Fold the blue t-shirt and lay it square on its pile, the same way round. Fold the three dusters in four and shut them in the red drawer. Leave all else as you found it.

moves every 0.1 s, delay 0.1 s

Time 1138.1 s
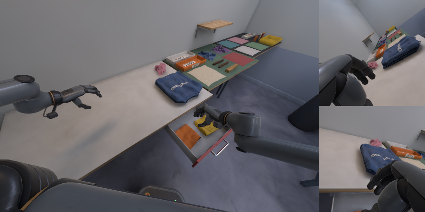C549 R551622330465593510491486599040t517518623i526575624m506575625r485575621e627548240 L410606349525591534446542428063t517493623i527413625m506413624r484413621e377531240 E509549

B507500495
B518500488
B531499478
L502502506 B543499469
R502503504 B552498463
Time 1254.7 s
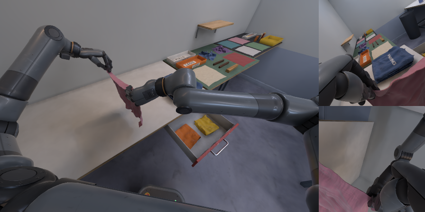C549 R468579334442537572427514433000t511545622i524548624m506554628r487548621e596559291 L426580380525596508426525438000t512451622i524450625m506442627r487452621e384567279 E509549

R462502495 L462513494
R465503495 L465514495
R478502496 L479509497
L493503499
hold
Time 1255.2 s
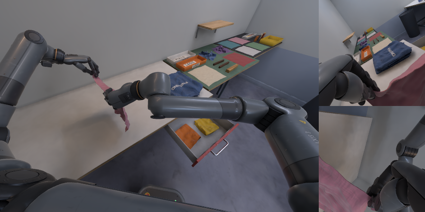C549 R452580332442537572427514433000t511545622i524548624m506554628r487548621e584566296 L410585378526596508426525437000t512451622i524450625m506442627r487452621e383569276 E509549

R503499500
hold
hold
R499500500
R499500500 L500500500
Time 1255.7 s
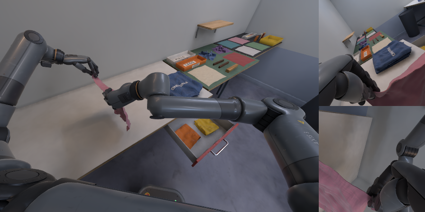C549 R452580332442537572427514434000t511545622i524548624m506554628r487548621e583566296 L410585378525597508426524437000t512451622i524450625m506442627r487452621e382568276 E509549

hold
hold
hold
hold
hold
